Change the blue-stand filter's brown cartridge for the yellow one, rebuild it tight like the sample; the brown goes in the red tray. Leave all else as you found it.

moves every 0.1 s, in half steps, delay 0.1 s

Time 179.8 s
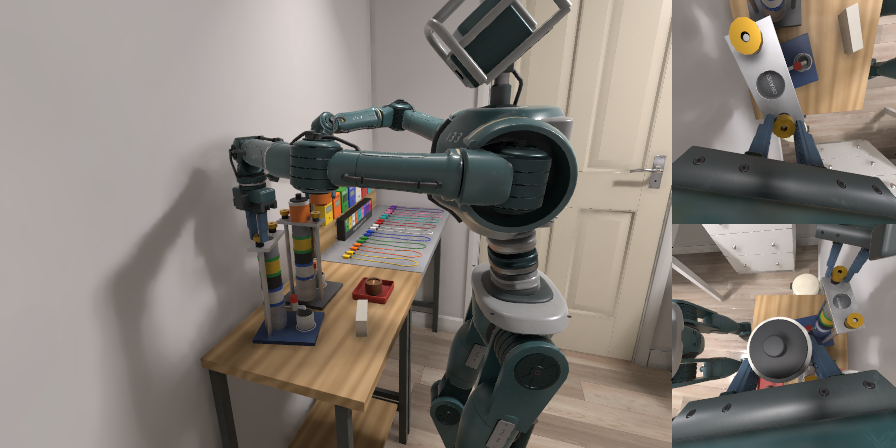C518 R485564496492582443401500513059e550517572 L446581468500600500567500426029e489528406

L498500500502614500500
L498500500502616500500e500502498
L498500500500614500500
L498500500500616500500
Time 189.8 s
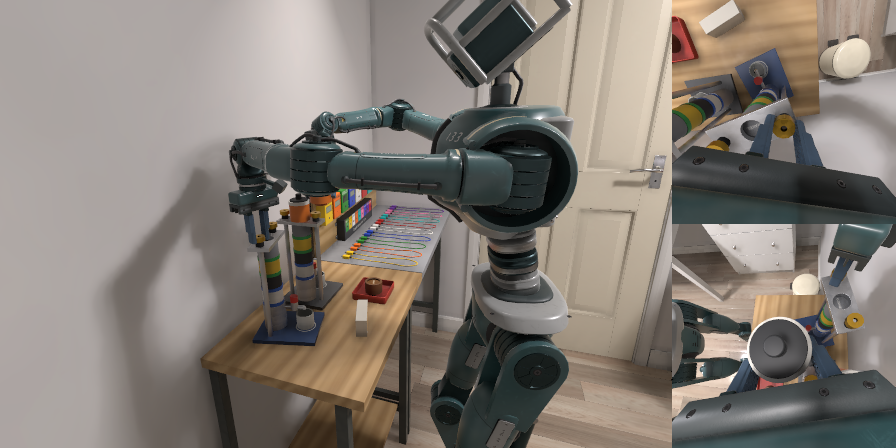C518 R485564496492582443401500513059e550517572 L446581468500600499428499431027e489528406

L498498500502500500500
L498498500502492500512
L498498500502452500500
L500500500500410500500
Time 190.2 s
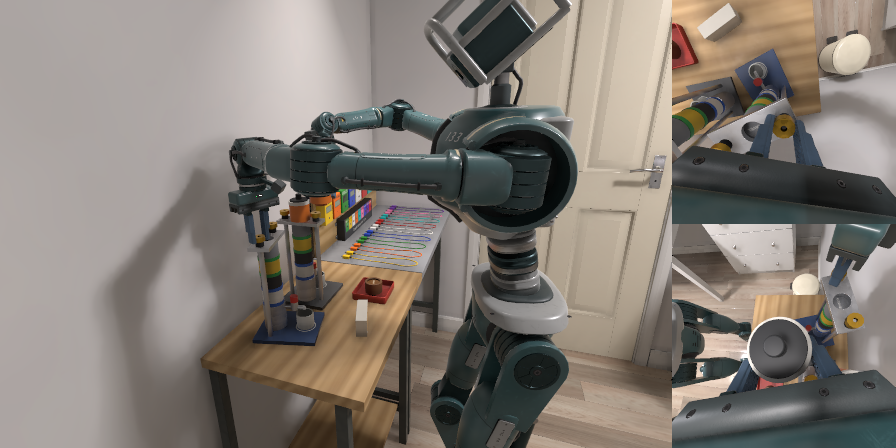C518 R485564496492582443401500513059e550517572 L446581468500600499427499431030e489528406

L502502500500390500500e500496498
L500500502500386500500
L500500500500384500500
L500500500500386500500
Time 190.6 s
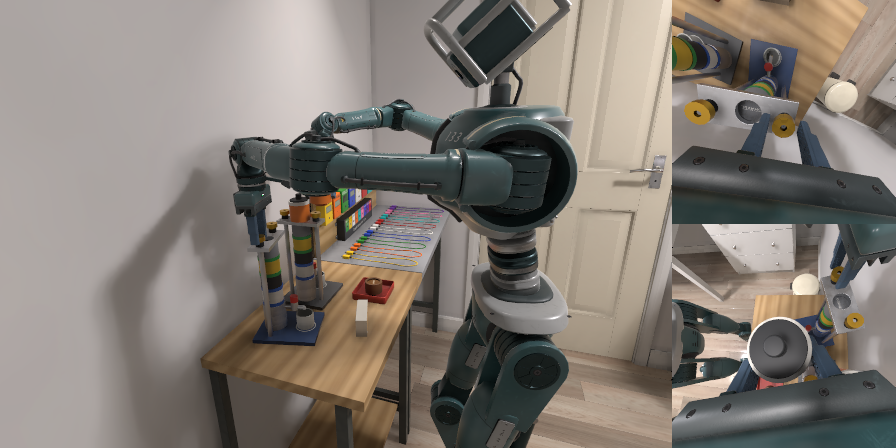C518 R485564496492582443401500513059e550517572 L446581468500600500492500400039e489528406

L500500500500386500500e500494500
L500500500498384500500
L500500500498386500500
L500500500500384500500e500494500
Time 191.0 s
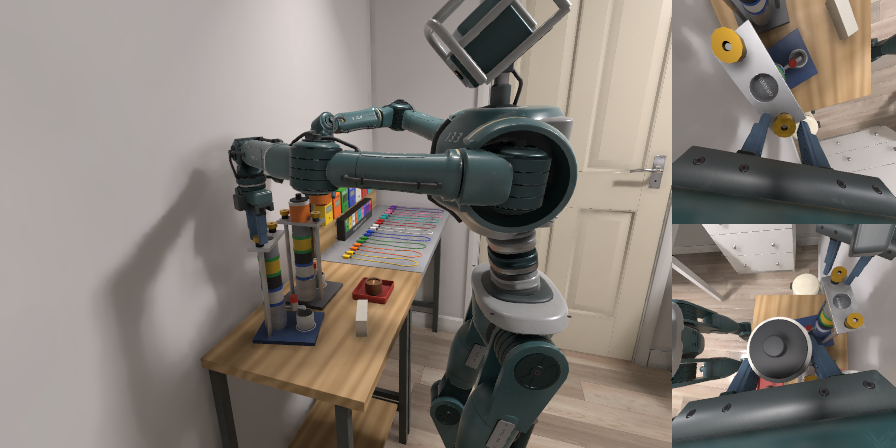C518 R485564496492582443401500513059e550517572 L446581468500600500568500427039e489528406

L500500500500386500500
L500498500500386500500
L502500502500386500500
L500500500500384500500e500494500
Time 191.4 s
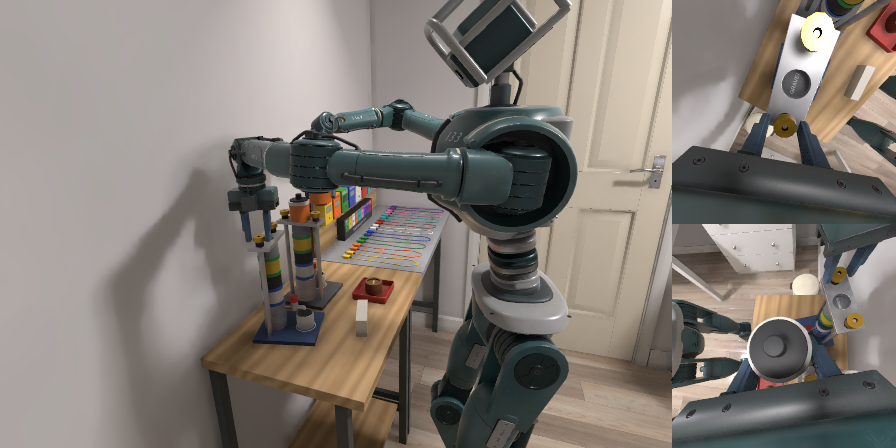C518 R485564496492582443401500513059e550517572 L446581468500600500600500501039e489527406

L500500500500384500500
L500500500500384500500
L502502500500386498500e500494502
L500500498500384498500
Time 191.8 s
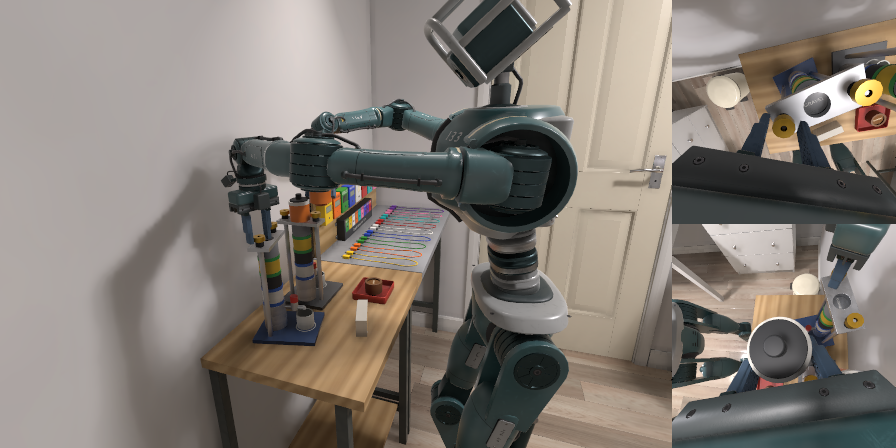C518 R485564496492582443401500513059e550517572 L446581468499600500566500575039e489526406

L500498500498384500500
L500500500498400500479
L500500500500474500500
L500500500502558500500e500498498
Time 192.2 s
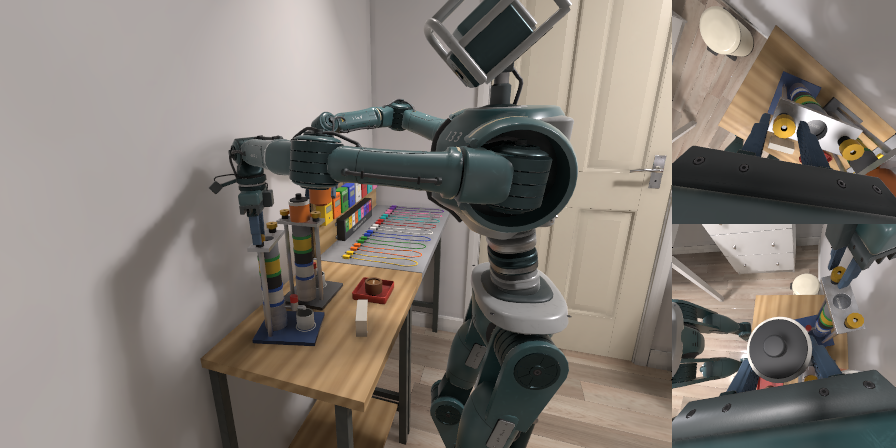C518 R485564496492582443401500513059e550517572 L446581468500600500491500600034e489526406

L500500500500600500500
L500500500500608500500
L500500500502608500500
L500500500502608500500e500500498
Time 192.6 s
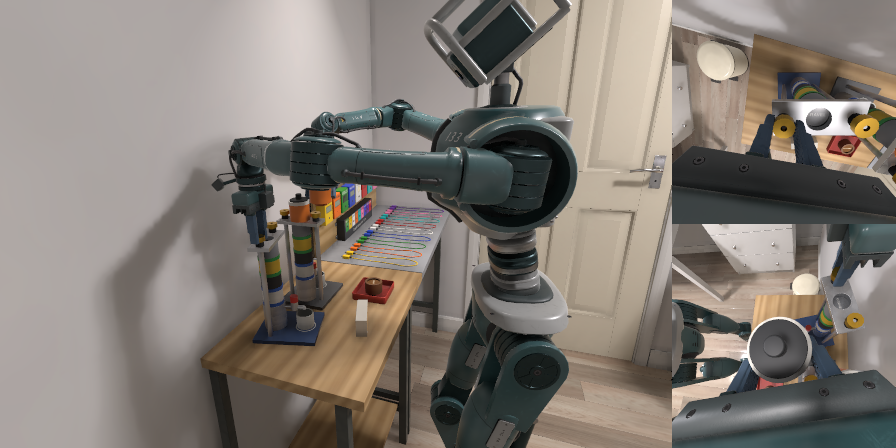C518 R485564496492582443401500513059e550517572 L446581468500600500546500589027e489526406

L500500500502608500500
L500500500502608500500
L500500500502608500500
L500500498502608500500e498500498
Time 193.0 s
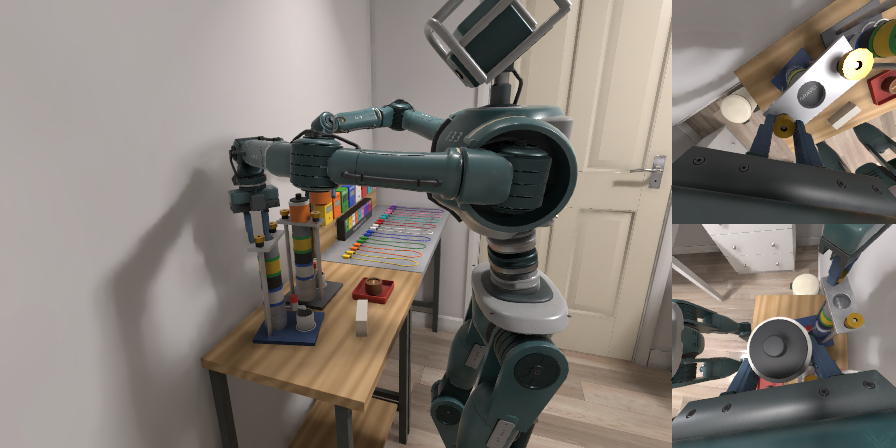C518 R485564496492582443401500513059e550517572 L446581468500600499595501531027e489527406

L500500498502608498500
L500500498502608498500
L500500498502608500500
L498500498502608500500e500500498
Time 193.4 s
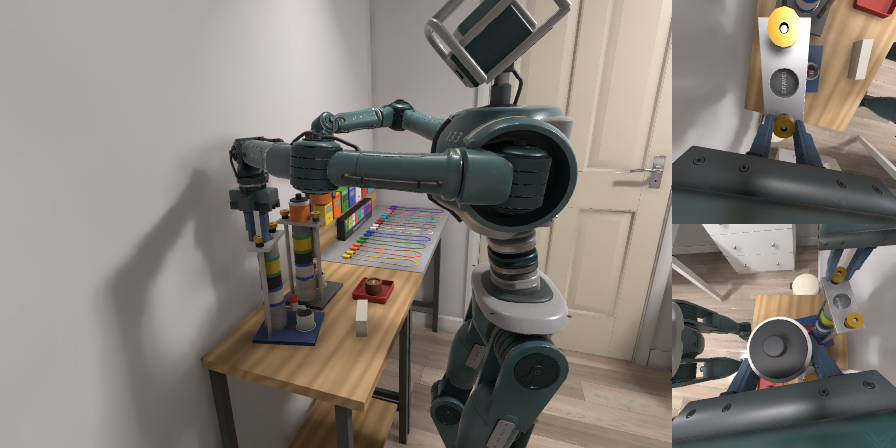C518 R485564496492582443401500513059e550517572 L446581468500600500589500455028e489528406

L498500500500610500500
L498500500500612500500
L500500502500612500500e500502502
L502500500500612500500
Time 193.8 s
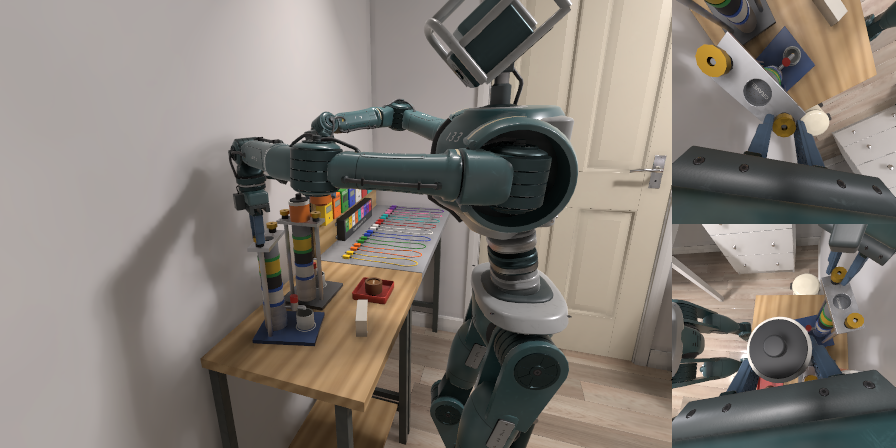C518 R485564496492582443401500513059e550517572 L446581468500600500533500405030e489528406

L502500500500612500500
L500500500500604500500e500496502
L500500500500566500500
L500500500500528500500
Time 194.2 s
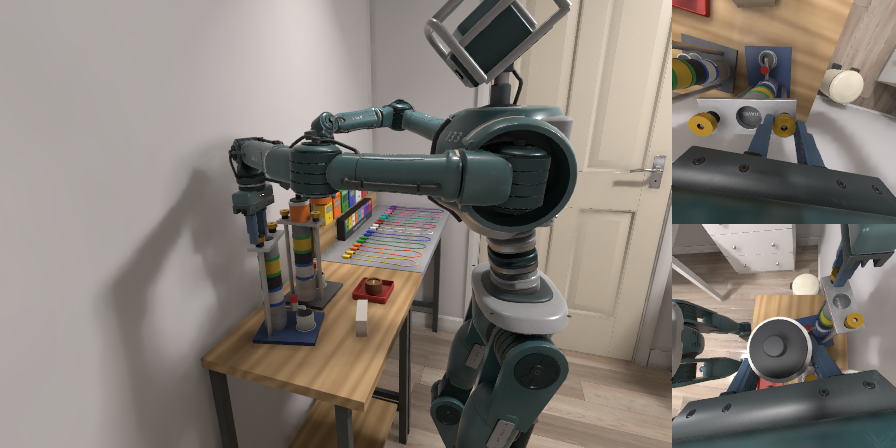C518 R485564496492582443401500513059e550517572 L446581468500600500457500410030e489528406

hold
hold
L500500500500530500500
L500500500500554500500
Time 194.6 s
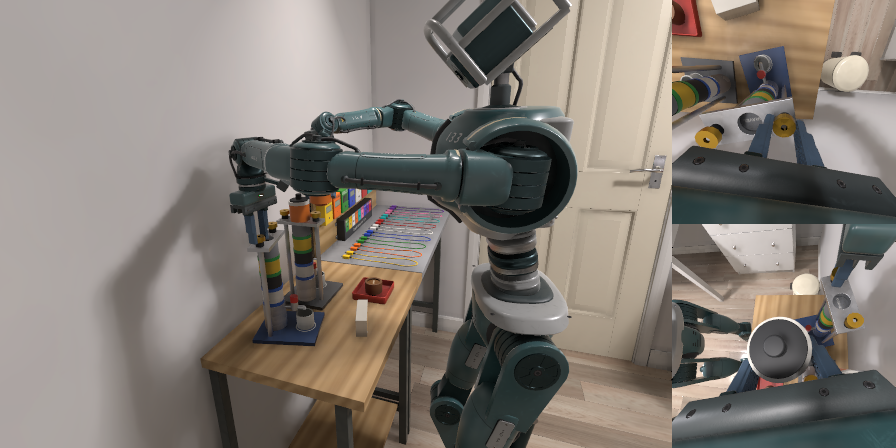C518 R485564496492582443401500514059e550517572 L446581468500600500447500415029e489528406

L500500498500542500500
L500500498500516500500
hold
hold
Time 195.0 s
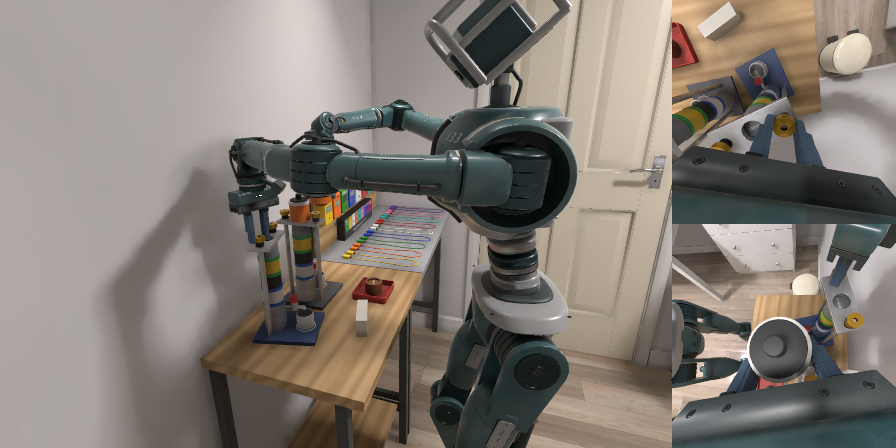C518 R485564496492582443401500513059e550517572 L446581468500600500426500432027e489529406

L500500500500500500523
hold
hold
hold
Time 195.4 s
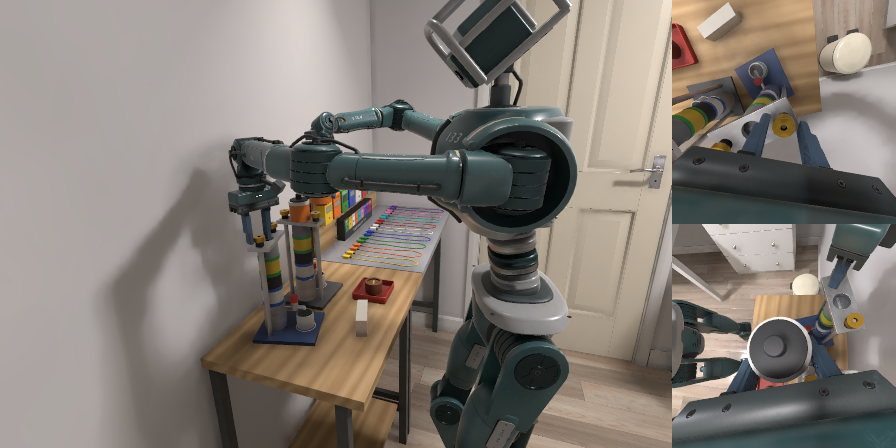C518 R485564496492582443401500513059e550517572 L446581468500600500426500433043e489529406

hold
hold
R498500500 L500498500
R493500497 L500486500
R484502491 L500472498500498500510
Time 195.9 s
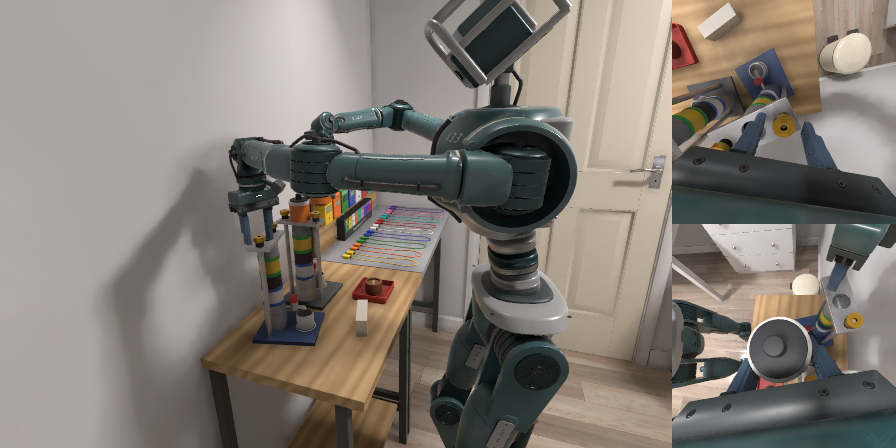C518 R485564496492582443401500513059e550517572 L446581468500600500426500433050e489529406

R467502484 L499458486500496500500
R449504477 L500448467500492500500
R431506466 L501448437500488500500
R415510459 L502452412500484500500e498474411
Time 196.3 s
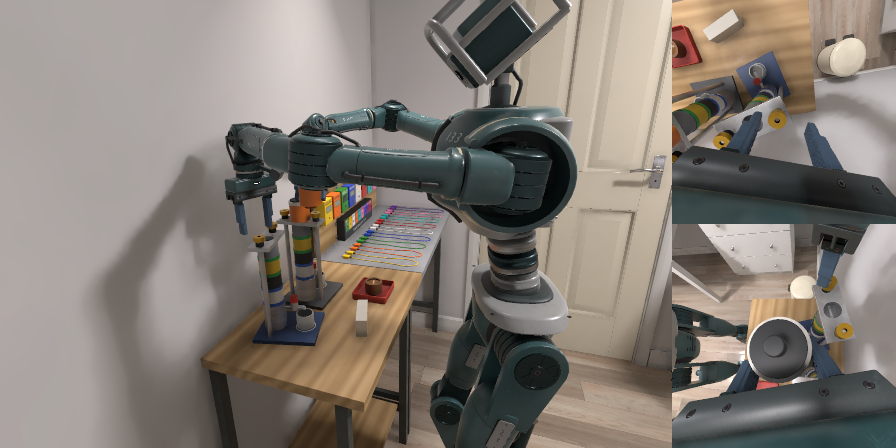C518 R477565492493582443401500513059e544517568 L446572463500600500429499430060e489525403

R407514456 L501460394500484500500e502476400
R405518456 L503464392500484498500e510480401
R418524460 L504472398500484498500e514488410
R431528468 L504474408500484500500e516490422
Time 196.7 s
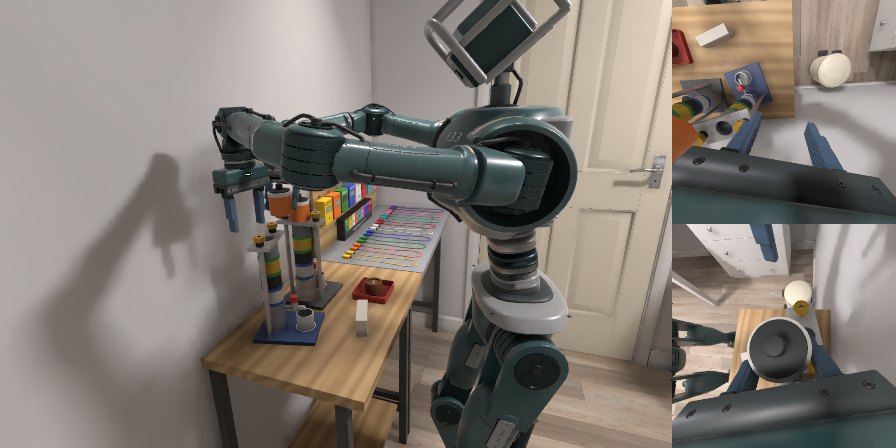C518 R458568483493582443401501513059e528518555 L447563442500600500438500422060e489520383

R456534482 L502482431500488500500
R478540492 L502488457500494498500
R492542499 L501494482
R498538500
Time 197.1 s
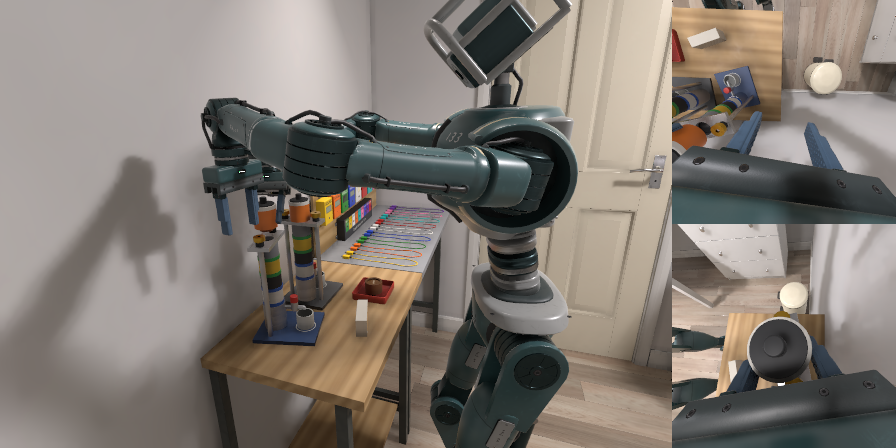C518 R450576479492582443401500513059e520523546 L447560428500600500444500417060e492519370

R500528502
R500522500
R500516500
R500514502
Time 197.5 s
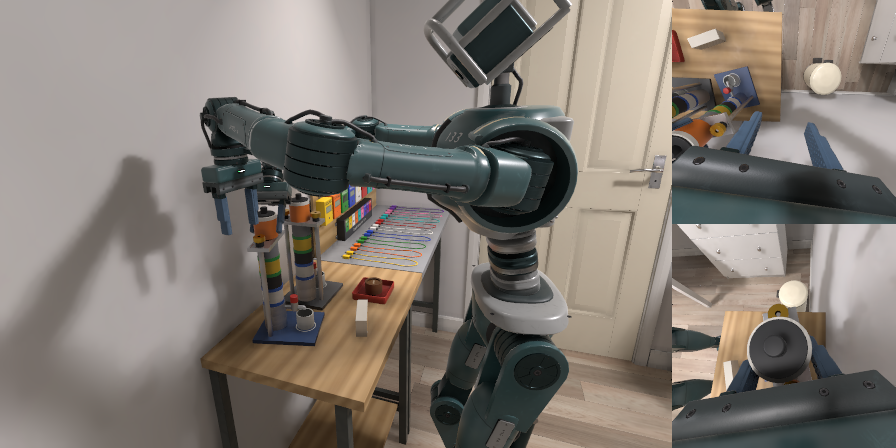C518 R449582479492582443401500513059e520527546 L447560428500600500444500417060e493519370

R500506502
hold
R500502502502500500500
hold
R500504500500500500526
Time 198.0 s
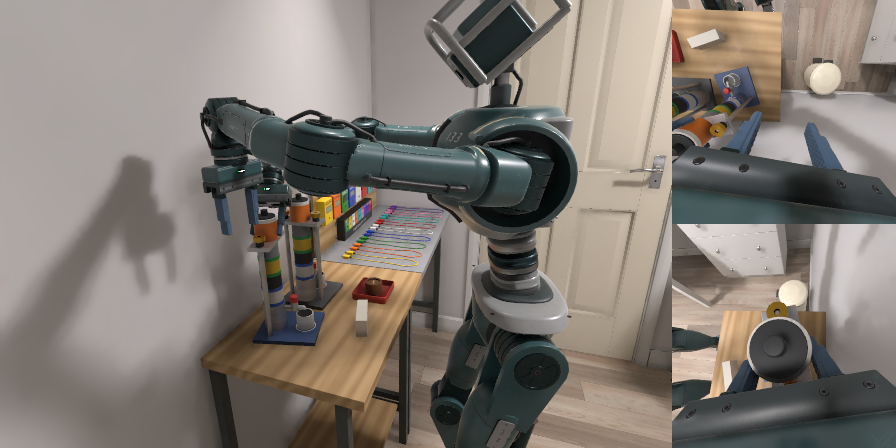C518 R449583479492582443401500514059e519528546 L447560428500600500444500417060e493519370

hold
hold
R500498500
hold
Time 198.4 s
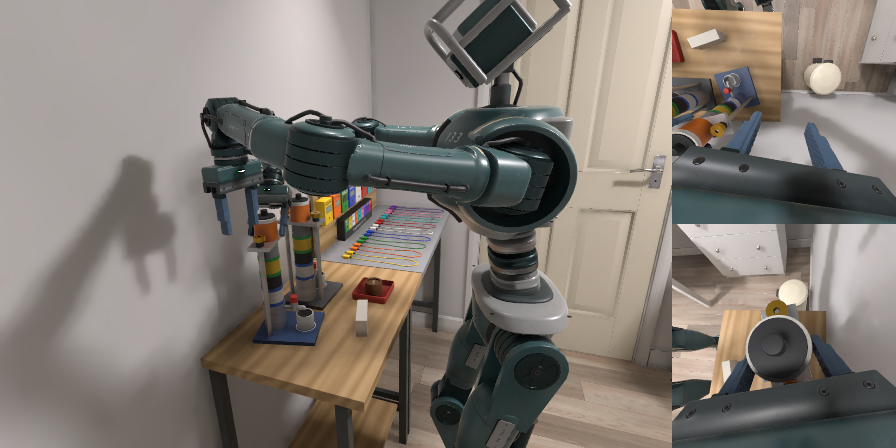C518 R449583479492582443401500514076e519528546 L447560429500600500444500417060e493519370

hold
hold
R501494508
R504486520
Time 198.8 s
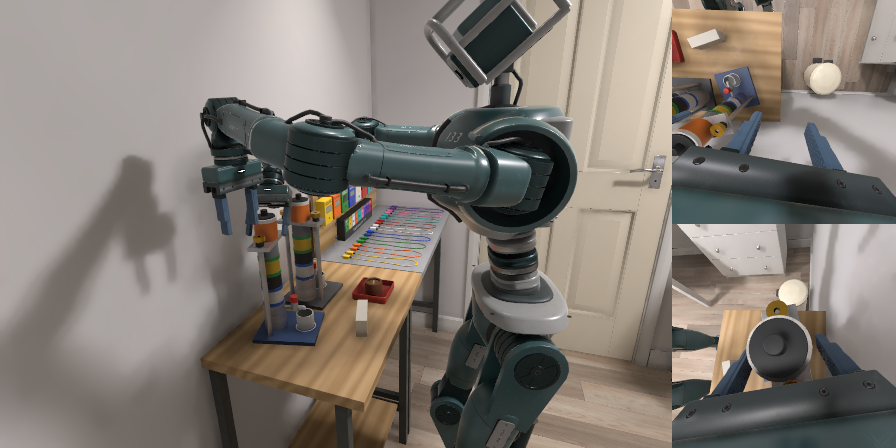C518 R450583479492582443401500514085e520528546 L447560428500600500444500417060e493519370

R506470542
R509458559e524474530
R517450570
R528448574
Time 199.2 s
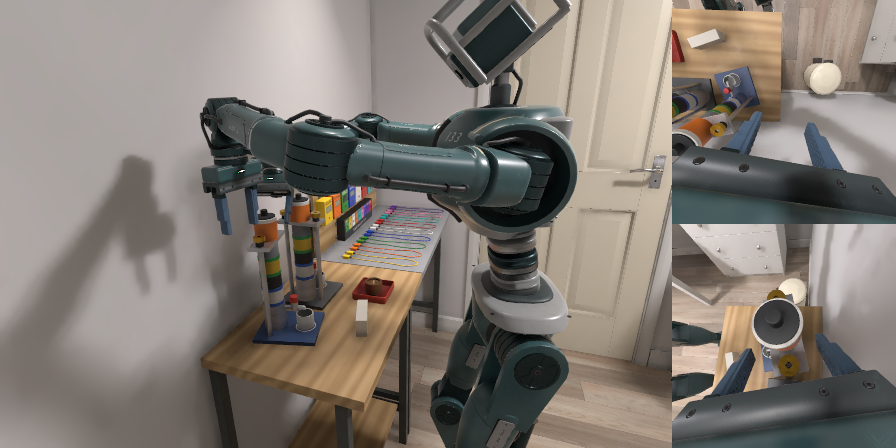C518 R451576489492582443401500514085e523525550 L447560428500600500444500417060e493519370

R550454564
R568462549
R569470542
R555474543
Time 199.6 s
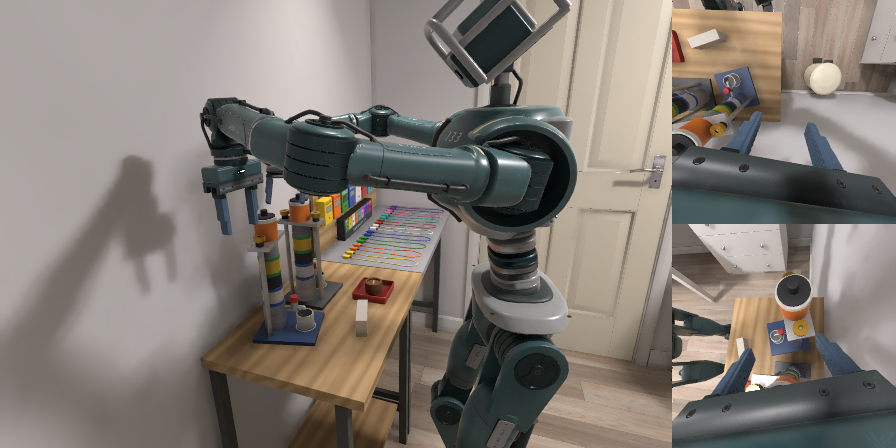C518 R462567501492582443401499514085e534520562 L447560428500600500444500417060e493519370

R521474549
R494474554
R482480544
R484488525
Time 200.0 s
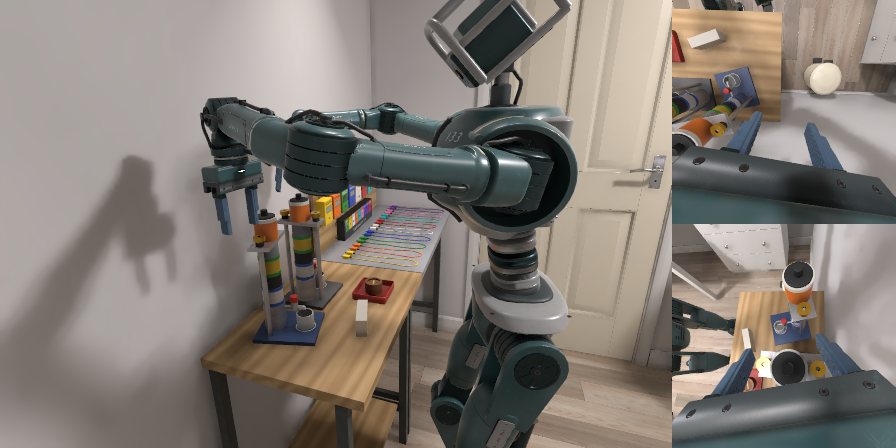C518 R465561512492582443401499514085e541519568 L447560428500600500444500417060e493519370

R490494510
hold
hold
hold
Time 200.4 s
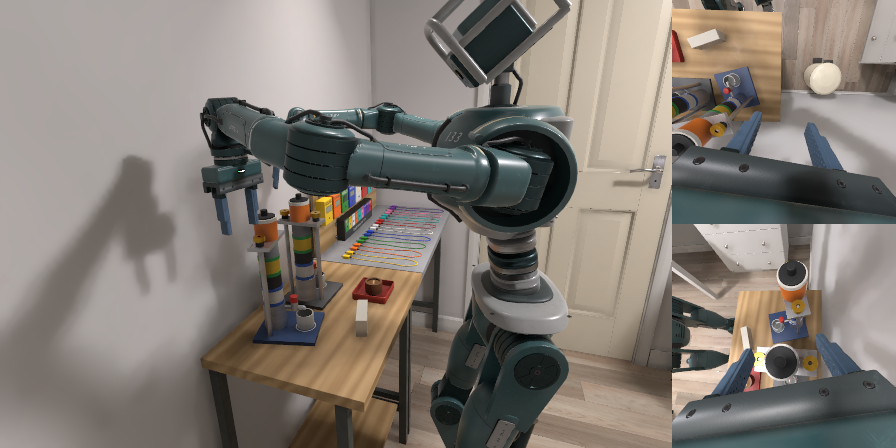C518 R464560514492582443401500513085e540519567 L447560428500600500444500417060e493519370

hold
hold
hold
hold
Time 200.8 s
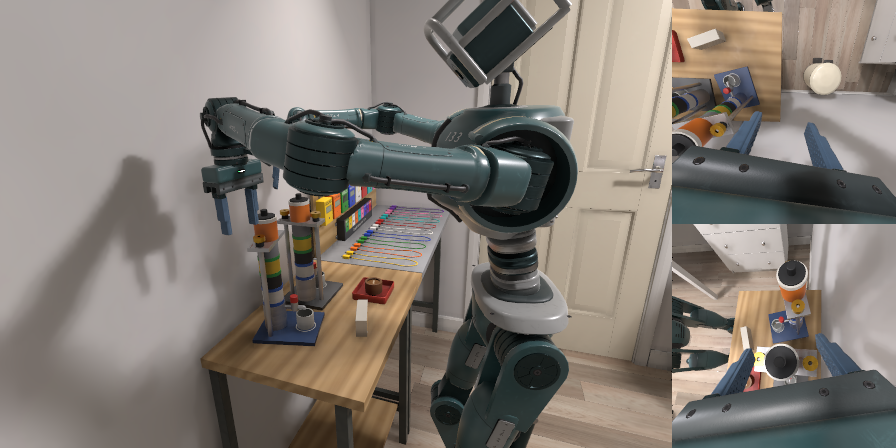C518 R464560514492582443401500513085e540519567 L447560428500600500444500417060e493519370

hold
hold
hold
hold
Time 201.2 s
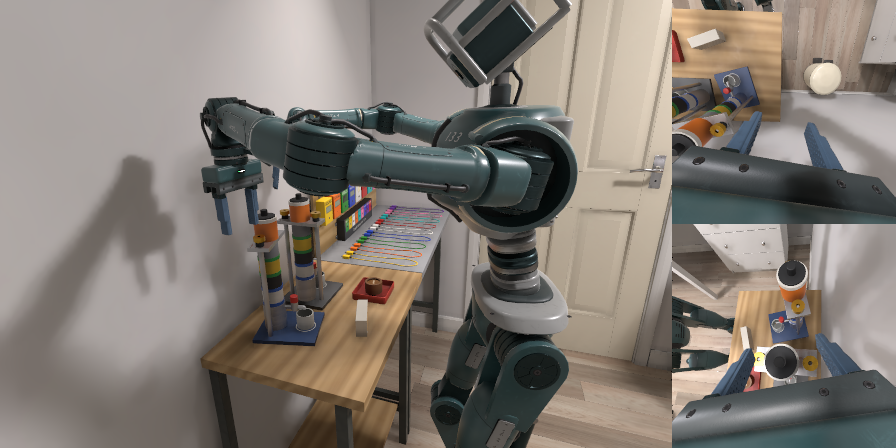C518 R464560514492582443401500513085e540519567 L447560428500600500444500417060e493519370

done
